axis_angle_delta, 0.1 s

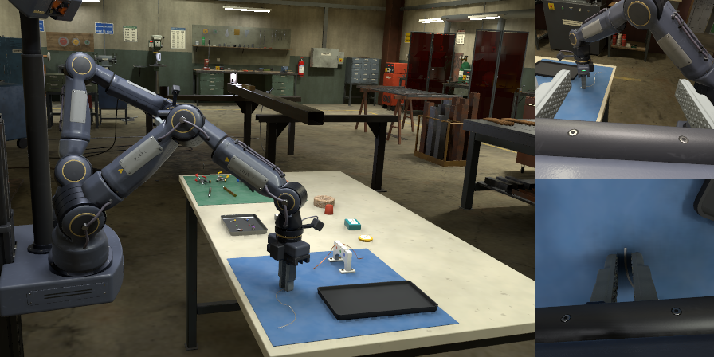R 529 -421 874, 0 0 -100, 26 -96 0, 14. L 378 70 1203, -2 -100 -7, -100 2 1, 110. Camera 17 -1517 1442, 37 90 -24, 93 -37 4

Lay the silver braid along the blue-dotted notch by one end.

right position: 0.0 0.0 -0.2; rotation: 0.63 0.77 -0.12 0.2; gripper: 1.1
left position: 0.0 0.0 0.0; rotation: 0.12 -0.99 0.03 0.1
